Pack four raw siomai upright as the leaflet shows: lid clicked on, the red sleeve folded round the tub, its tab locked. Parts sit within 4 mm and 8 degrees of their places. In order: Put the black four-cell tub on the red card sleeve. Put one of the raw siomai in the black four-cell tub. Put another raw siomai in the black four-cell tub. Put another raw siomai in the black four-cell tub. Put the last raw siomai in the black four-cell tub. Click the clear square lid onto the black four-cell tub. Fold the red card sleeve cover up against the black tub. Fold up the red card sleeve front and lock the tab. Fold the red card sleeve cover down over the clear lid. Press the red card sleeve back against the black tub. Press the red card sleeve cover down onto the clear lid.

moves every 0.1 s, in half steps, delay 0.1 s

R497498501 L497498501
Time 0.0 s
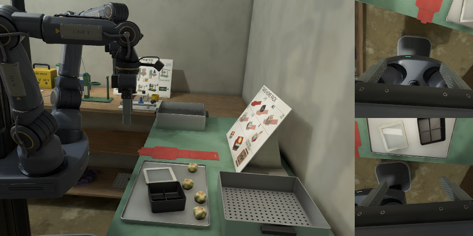C518 R467565454500600500512500401110e390506445 L443549538500600500511500401110e385503589

B502495505
L497500501 B506484518
B512470535
B517458548
B520451556
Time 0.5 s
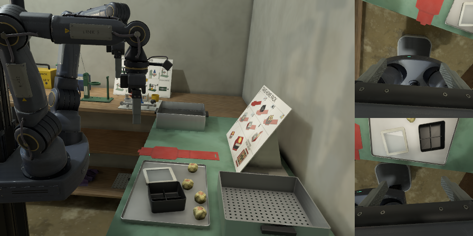C518 R476565453500600500519500402110e397506440 L445549536500600500518500402110e384503584

B521450557
B519454553
B514466540
B508480524
hold
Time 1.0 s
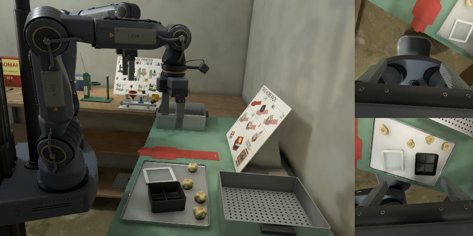C518 R500566452499600500536500407110e425506426 L455549528499600500536501407110e386503564

hold
hold
hold
hold
hold
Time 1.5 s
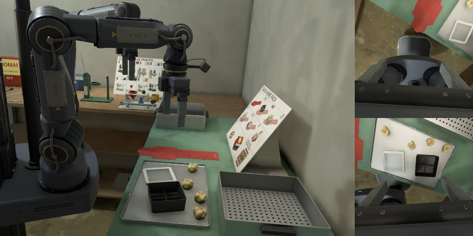C518 R500565453500600500536500407110e427506425 L455549528500600500536500407110e386503563

hold
R496514494500502500500 L501506513500510496500
R495534485500504500500 L505516526497524490500
R494560472500508500500 L510528545495540485500
R492582460500512500500 L515536560493552480500
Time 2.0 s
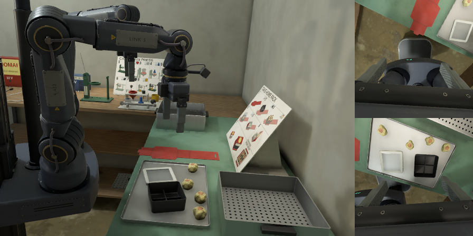C518 R500570451500600500535500406110e427506425 L456552532504600499525498403110e384503565

R491602451501516498500 L519542570492560477500
R490608451499516497500 L519542572493564475500
R491606458498514499500 L519542572493566474500
R494594472500508500500 L517542569493564475500
R496576483500504500500 L517544571493564475500
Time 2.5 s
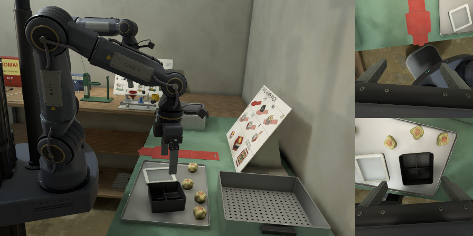C518 R499597439500600500522500402110e428506425 L461563550520597484468491405110e373506572

R497550492 L516542569493564475500
R498522499 L515540566493562474500
R498506499 L514538562493558475500
L510530549495548481500
R498498499 L506518533499532487500
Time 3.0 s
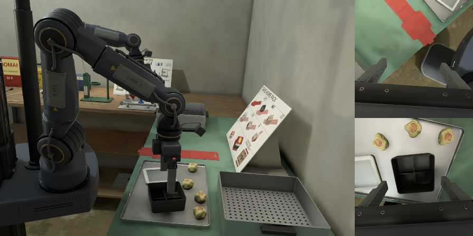C518 R498607438500600500521500402110e433507425 L466574567526590464423497437110e375506572

L500508515500516494500
L498502506
hold
L498500499500500500500
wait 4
L496496499
R496498499
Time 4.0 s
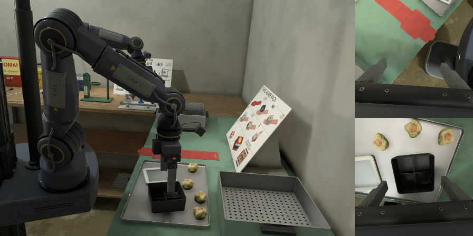C518 R498606438500600500521500402110e433507425 L467576570526588461416500446110e378505572

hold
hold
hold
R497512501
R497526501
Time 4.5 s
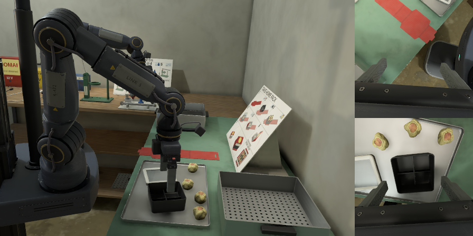C518 R498607438500600500521500402110e433507425 L466576570526588461416500446110e378505572

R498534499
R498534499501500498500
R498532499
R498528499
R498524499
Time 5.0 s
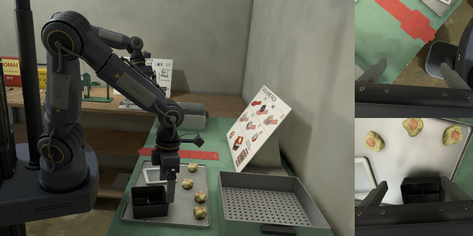C518 R498615438500600500521500402110e437508424 L466576570526588461416500446110e378505572

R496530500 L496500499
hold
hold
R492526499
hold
